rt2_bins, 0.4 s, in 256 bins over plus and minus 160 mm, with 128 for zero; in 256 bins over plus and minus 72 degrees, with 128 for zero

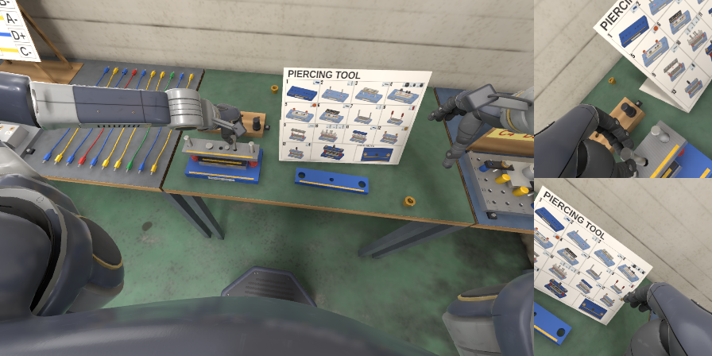R 431 -301 326, 0 0 -100, 100 0 0, 96, tips 15 -12 123, 21 106 124, 4 106 125, -13 107 122, -28 104 102. L 496 166 164, 0 0 -100, -96 26 0, 11, tips 15 -33 125, 24 -59 126, 7 -59 125, -10 -43 56, -22 -42 51. Base. Head 8 62. Camera 97 8 695, 46 7 -88, 14 -99 0

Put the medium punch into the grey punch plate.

0 128 128 128 128 128 128 0 128 128 128 128 128 128 128 128 128 128 128 128 128 128 128 128 129 121 123 127 128 255 128 128 128 128 128 128 128 128 128 128 128 128 128 128 128 128 128 128 128 128
